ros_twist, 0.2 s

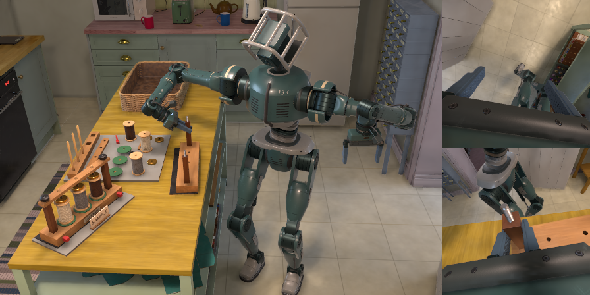R 219 -357 125, -41 72 -57, 87 49 0, 21. L 288 441 219, 0 1 -100, 49 -87 -1, 110. Base. Camera 1825 693 1179, -75 -41 -52, -47 88 -3

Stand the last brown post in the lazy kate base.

right_twist: {linear: {x: 0.000, y: 0.000, z: 0.000}, angular: {x: 0.01, y: 0.01, z: 0.00}}
right_gripper: {position: 0.036}
left_twist: {linear: {x: 0.000, y: 0.000, z: 0.000}, angular: {x: 0.00, y: 0.00, z: 0.00}}
left_gripper: {position: 0.110}
cmd_vel: {linear: {x: 0.000, y: 0.000}, angular: {z: 0.00}}
